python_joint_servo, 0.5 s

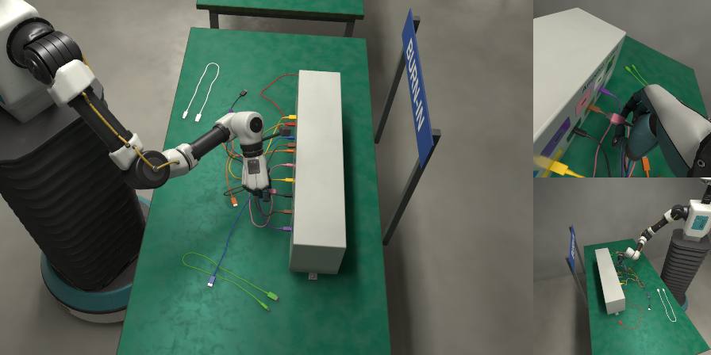R joints -4 44 86 9 -104 145, 275 -617 101, 16 -23 -96, -82 -58 0, 4, tips 18 32 107, 18 57 109, 7 45 63, -10 43 56, -22 42 51. Torso joints 439. Base. Camera -389 -1089 1344, 46 34 -82, 62 -78 3
arm.servo_j([-0.076, 0.762, 1.504, 0.162, -1.809, 2.539])
arm.gripper.move(0.004)
arm.move_thumb(0.018, 0.032, 0.107)
arm.move_index(0.018, 0.057, 0.109)
arm.move_middle(0.007, 0.045, 0.063)
arm.move_ring(-0.010, 0.043, 0.056)
arm.move_little(-0.022, 0.042, 0.051)
torso.move(0.439)
base.move(0.000, 0.000, 0.000)

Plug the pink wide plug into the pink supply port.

arm.servo_j([-0.051, 0.735, 1.424, 0.026, -1.668, 2.633])
arm.gripper.move(0.000)
arm.move_thumb(0.017, 0.038, 0.103)
arm.move_index(0.021, 0.044, 0.101)
arm.move_ring(-0.010, 0.044, 0.055)
arm.move_little(-0.021, 0.042, 0.052)
